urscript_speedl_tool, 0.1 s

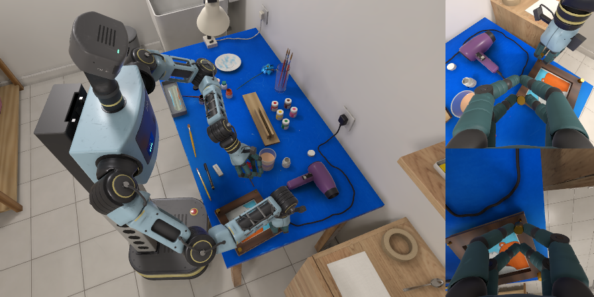R 150 1115 404, 0 100 0, 17 0 -99, 10, tips 19 -14 131, 19 12 130, -19 6 130, -19 -6 130. L 77 996 562, 58 74 -34, -51 0 -86, 0, tips 18 6 131, 19 -7 131, -19 -12 131, -19 16 131. Base. Camera 1185, -4 83 56, 100 5 0

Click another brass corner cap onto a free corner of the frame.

speedl(in_tool([-0.011, 0.010, 0.069, 0.10, -0.09, 0.00]), a=5) # right
rq_move(255) # right
set_thumb([0.000, 0.000, 0.000]) # right
set_index([0.000, 0.000, 0.000]) # right
set_middle([0.000, 0.000, 0.000]) # right
set_ring([0.000, 0.000, 0.000]) # right
speedl(in_tool([0.000, 0.000, 0.000, 0.00, 0.00, 0.00]), a=5) # left
rq_move(255) # left
set_thumb([0.000, 0.000, 0.000]) # left
set_index([0.000, 0.000, 0.000]) # left
set_middle([0.000, 0.000, 0.000]) # left
set_ring([0.000, 0.000, 0.000]) # left
set_base([0.000, 0.000, 0.00])
